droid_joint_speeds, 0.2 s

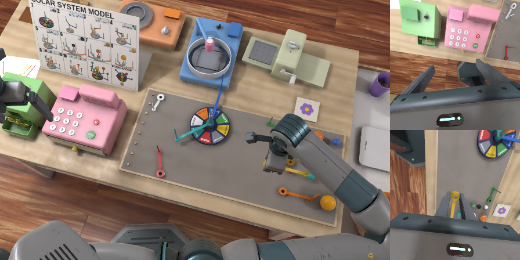R joints 110 91 -99 134 -83 98 -28, 363 -463 180, -1 0 -100, 95 -32 0, 28. L joints 107 50 -82 118 -70 103 -109, 493 246 304, 0 0 -100, 0 -100 0, 128. Torso joints 630. Base. Camera 83 -232 1177, 37 -1 -93, -4 -100 -1

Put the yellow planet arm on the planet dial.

[-0.14, -0.81, 0.05, -0.34, 0.06, -0.19, 0.45, 1.00, 0.00, 0.00, 0.00, 0.00, 0.00, 0.00, 0.00, 0.00, 0.001, 0.000, 0.000, 0.00]
